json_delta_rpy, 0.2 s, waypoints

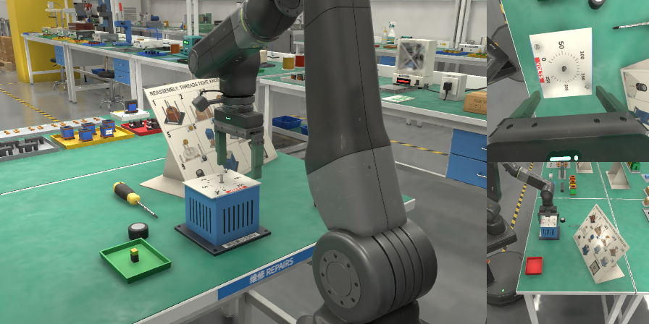R 339 -347 141, -1 1 -100, 81 -59 -2, 110. Base. Camera 86 553 469, 25 -91 -32, -96 -26 1

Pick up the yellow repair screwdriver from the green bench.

{"arm": {"position": {"x": -0.1, "y": 0.0, "z": -8.6}, "rotation": {"roll": -0.1, "pitch": 0.5, "yaw": 0.0}}, "base": {"forward": -0.2, "left": 0.1, "turn_left": 0.0}}
